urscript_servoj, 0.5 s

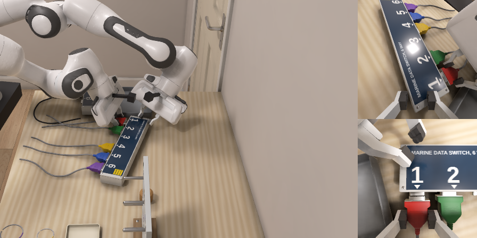R joints 70 60 -33 76 5 35 -119, 636 180 31, 46 -8 -88, -16 -99 1, 30. L joints -1 68 13 48 25 94 66, 739 173 50, -49 -53 -69, -84 51 20, 29. Camera 865 -1100 992, -1 81 -59, 100 6 7
servoj([1.2154, 1.0557, -0.5678, 1.3293, 0.0806, 0.6091, -2.0810]) # right
rq_move(159) # right
servoj([-0.0105, 1.1807, 0.2186, 0.8313, 0.4276, 1.6467, 1.1507]) # left
rq_move(161) # left

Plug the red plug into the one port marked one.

servoj([1.1787, 1.0779, -0.5534, 1.2766, 0.0828, 0.6255, -2.0973]) # right
rq_move(255) # right
servoj([-0.0163, 1.1503, 0.2163, 0.9033, 0.4303, 1.6098, 1.1315]) # left
